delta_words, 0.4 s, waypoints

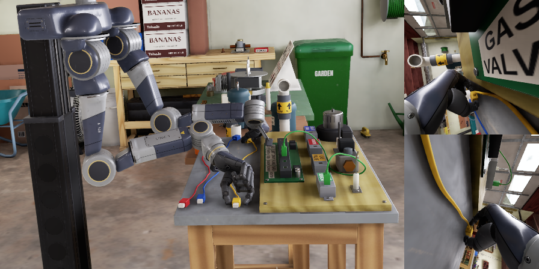R 61 544 1451, -14 60 -79, 98 0 -18, 16, tips 15 25 124, 15 69 126, 6 44 74, -10 40 66, -21 39 60. L 137 544 2064, -50 63 60, -76 0 -65, 13, tips 14 -27 124, 15 -66 125, 7 -43 72, -10 -41 64, -22 -39 58. Base. Camera 556, -1 24 97, 100 5 0

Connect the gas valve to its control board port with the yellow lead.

R near 1 tipaway 0 close 16t500507500i501487499m500500500r500501499l500500500 L down 1 away 1 tipaway 0 close 12t502482495i502518496m500500496r500500496l501499497
